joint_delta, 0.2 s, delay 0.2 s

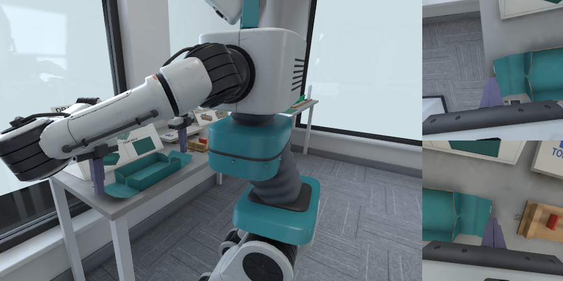R joints 58 41 -68 107 -114 99 64, 426 -195 41, 0 -6 -100, -7 -100 6, 0. L joints 61 44 -69 101 -112 96 49, 454 227 40, 0 6 -100, -7 -100 -6, 0. Torso joints 322. Base. Camera -146 607 415, 44 -84 -32, -88 -47 0

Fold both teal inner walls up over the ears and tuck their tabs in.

R459538503492490433460505 L462529504479498435456500 B500500500
